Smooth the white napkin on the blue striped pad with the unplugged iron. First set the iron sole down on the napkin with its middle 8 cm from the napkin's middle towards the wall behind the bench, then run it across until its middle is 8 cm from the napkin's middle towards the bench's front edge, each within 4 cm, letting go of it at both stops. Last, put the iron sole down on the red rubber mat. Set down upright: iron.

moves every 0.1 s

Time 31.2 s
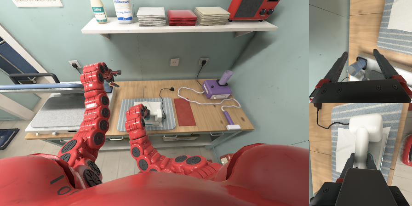C554 R489683353522588542504542409033e485632277 L426642405505584554522552418077e432602322

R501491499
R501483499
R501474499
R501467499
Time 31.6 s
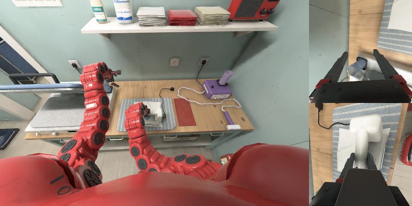C554 R489679353522589541505541409036e484630277 L426642405505584554522552418077e432602321

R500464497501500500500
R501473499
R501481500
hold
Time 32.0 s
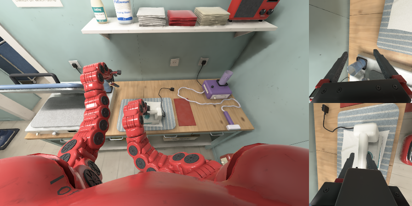C554 R489670353522588541504542409036e482626278 L426642405505584554522552418077e432602322

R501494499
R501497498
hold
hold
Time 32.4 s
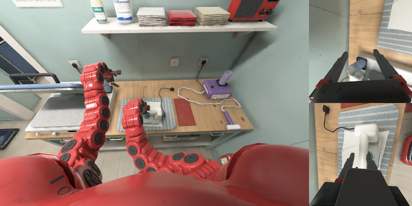C554 R489670353522588541504542409032e482625279 L426642405505584554522552418077e432602322

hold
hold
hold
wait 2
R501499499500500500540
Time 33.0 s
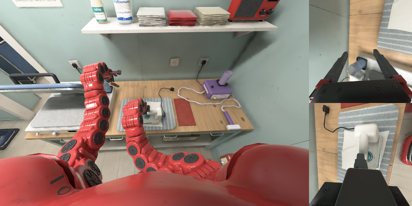C554 R489670353522588541504542409000e482625278 L426642405505584554522552418077e432602322

R501499499500500500540
R501499499500500500540
R501499499500500500540
R501499499500500500540
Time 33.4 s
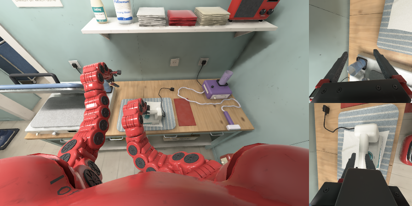C554 R489670353522588541504541409035e482625279 L426642405505584554522552418077e432602322

R501499499500500500540
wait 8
R502499499
hold
hold
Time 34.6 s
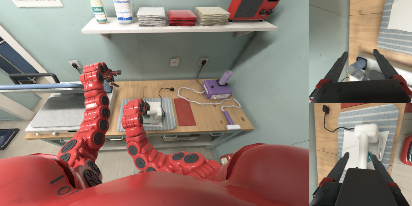C554 R489670353522588541504541409068e482625279 L426642405505584554522552418077e432602322

hold
R501506500500499500497
R501514503500499500491
R501524505500498500500
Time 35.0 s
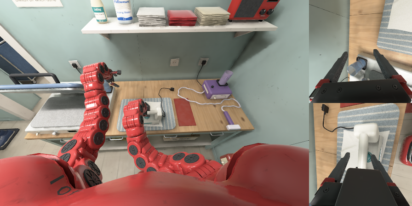C554 R489672354522588541505541409064e483626279 L426642405505584554522552418077e432602322

R500530507500498500492
R501530507500498500500
R500525506500498500500
R500516503
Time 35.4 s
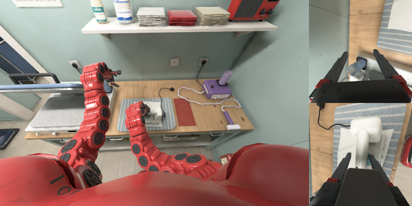C554 R489682356522588541507541409056e485631280 L426642405505584554522552418077e432602322

hold
hold
R501500499500499501460
R501499499500499500460
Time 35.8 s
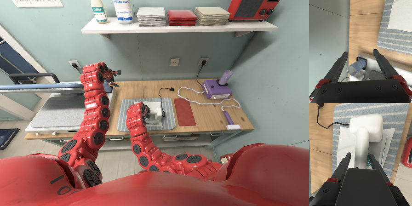C554 R489683357522588542508541409055e486632280 L426642405505584554522552418077e432602322

R501499499500500500460
R501499499500500500460
R501499499500500500466
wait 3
R501495499
R501491499
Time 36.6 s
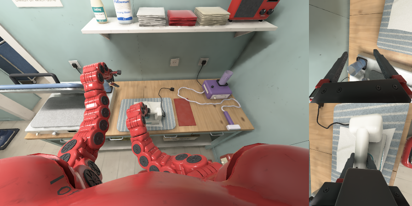C554 R489683356522588542508541409033e486632280 L426642405505584554522552418077e432602322

R501483499
R501474499
R501467499
R500462498
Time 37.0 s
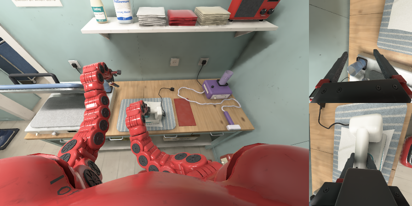C554 R489678356521589541508540409033e485630280 L426642405505584554522552418077e432602321

R500466499
R500473499
R501482500
hold
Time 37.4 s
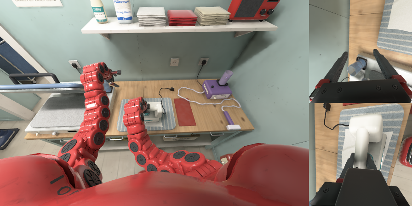C554 R489671356521589541508540409033e483626281 L426642405505584554522552418077e432602321

hold
hold
R501495498
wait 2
R505496499501498500500
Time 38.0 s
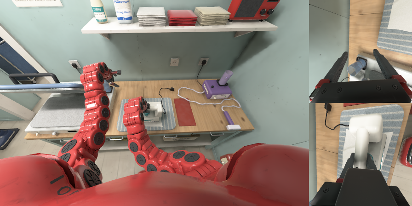C554 R489670356521588541508541409033e483625281 L426642405505584554522552418077e432602321

R509496501501496500500
R514496503500493499500
R519496504500491499500
R526495507500487499500
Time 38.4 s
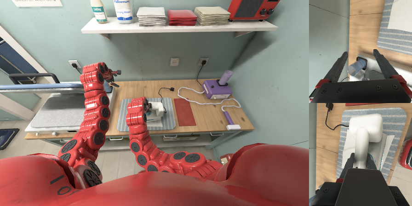C554 R492670357519588543514541410033e485626281 L426642405505584554522552418077e432602321

R533496510500483499500e519501506
R540495512500480498500e523501510
R544497513500477498500e528501516
R547496514501476498500e533503519
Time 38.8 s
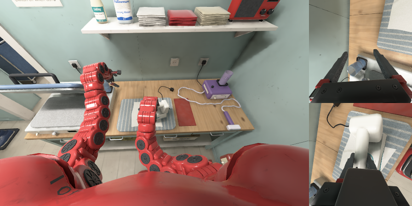C554 R501670361510589545530541414033e492627283 L426642405505584554522552418077e432602321

R548496514501475498500e537503524
R548496514501475498500e539501527
R548496514501475499500e541495529
R548496514501475499500e544494531
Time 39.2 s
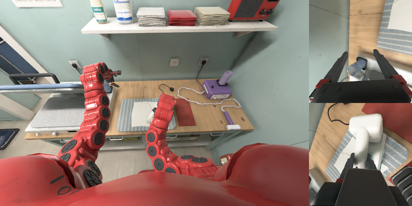C554 R517671366496589546556540427033e504628290 L426643405505584554522552418077e432602321

R548496514501475499500e550496533
R548496513501475499500e554495535
R548496513501475499500e557492535
R548495512501474500500e562491534
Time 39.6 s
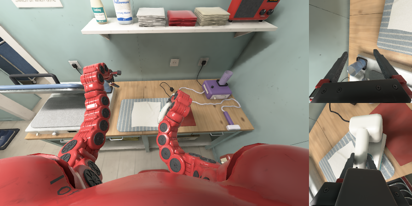C554 R531673371483589543574540446033e520627300 L426643405505584554522552418077e432602321

R548493513501474500500e568492533
R548493512501474499500e575493529 Le497500502
R548494512501475499500e581492525 Le497499502
R548495511501475499500
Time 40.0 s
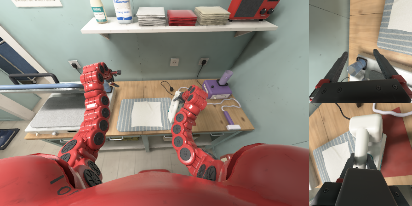C554 R546672376472589536586540470033e541624310 L426642405505584555522552418077e432602321

R548494511502475500500
R545499509501476500500
R542504507501479500500
R532513502500485501500
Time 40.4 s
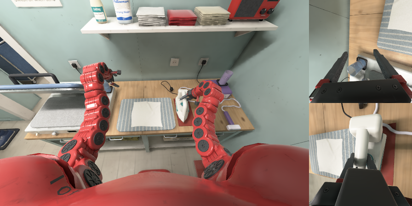C554 R559674381463589527592539496033e569619315 L426642405505584555522552418077e432602321

R523519499500491501500
R511522497
R505521497
R500518497
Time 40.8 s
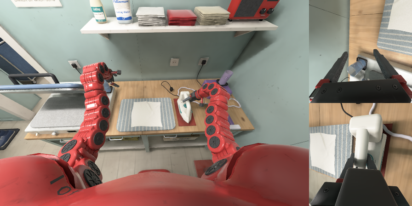C554 R565682381460589524592540503033e580619316 L426642405505584554522552418077e431602321

R499514498
R499508498
hold
hold
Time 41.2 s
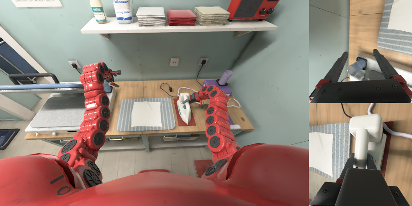C554 R566686381460588525591541503033e581620316 L426642405505584555522552418077e432602321

hold
R497503499499499500531
hold
hold
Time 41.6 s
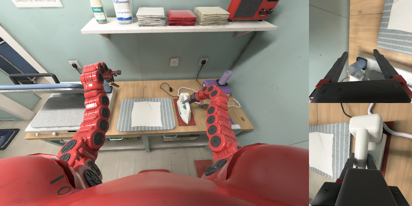C554 R566686382459588525591542503040e582620317 L426642405505584555522552418077e432602322

hold
hold
hold
R500498497500500500506
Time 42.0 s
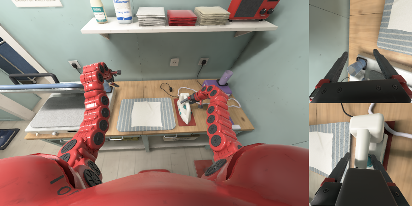C554 R565687382459588524591541504064e582620317 L426642405505584554522552418077e432602321

R503492496e503495499
R506485495500500500509e504493498
R512471492e506488495
R516458489e513477493
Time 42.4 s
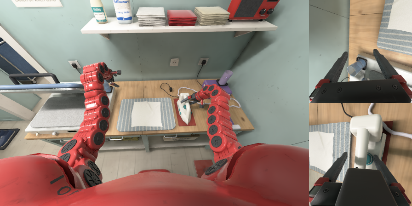C554 R567683381459588524591541503079e583619316 L426642405505584554522552418077e432602321

R518448488e520465491
R518444487e525457490
R514451489e521463493
R510463490e515474496
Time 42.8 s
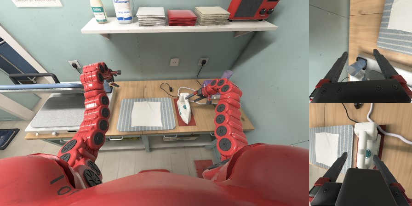C554 R573667378460588525591541503079e588608312 L426642405505584554522552418077e432602322

R505477493e509485500
hold
hold
hold
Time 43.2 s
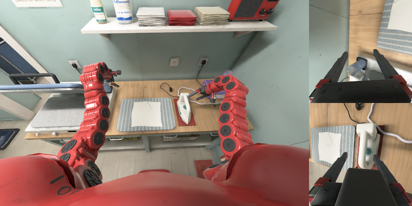C554 R574662376459588524591541503079e590604312 L426642405505584554522552418077e432602322

hold
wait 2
R498499498
hold
R498498498
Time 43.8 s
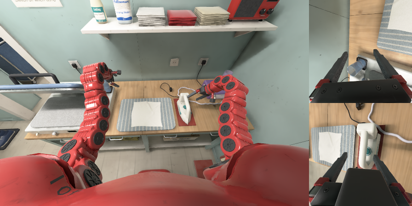C554 R574662376459588524591541503079e590604312 L426642405505584554522552418077e432602321

hold
hold
hold
hold
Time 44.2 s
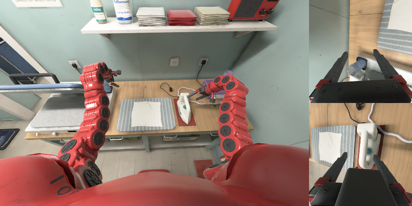C554 R574662376459588524591541503079e590604312 L426642405505584554522552418077e432602322

hold
hold
hold
hold
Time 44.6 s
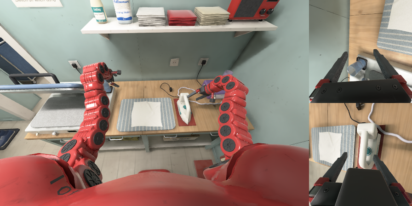C554 R574662376459588524591541503079e590604312 L426642405505584554522552418077e432602322

done
